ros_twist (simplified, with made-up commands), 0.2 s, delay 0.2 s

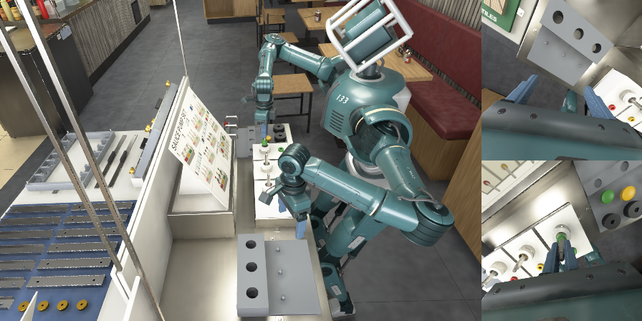R 368 -79 217, 0 0 -100, -29 -96 0, 11. L 323 411 251, 0 1 -100, 35 -94 -1, 90. Base. Camera 418 992 913, 4 -79 -61, -100 0 -6

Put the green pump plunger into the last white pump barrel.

right_twist: {linear: {x: 0.000, y: 0.003, z: -0.077}, angular: {x: 0.00, y: 0.00, z: 0.00}}
right_gripper: {position: 0.000}
left_twist: {linear: {x: 0.000, y: 0.000, z: 0.000}, angular: {x: 0.00, y: 0.00, z: 0.00}}
left_gripper: {position: 0.090}
cmd_vel: {linear: {x: 0.000, y: 0.000}, angular: {z: 0.00}}
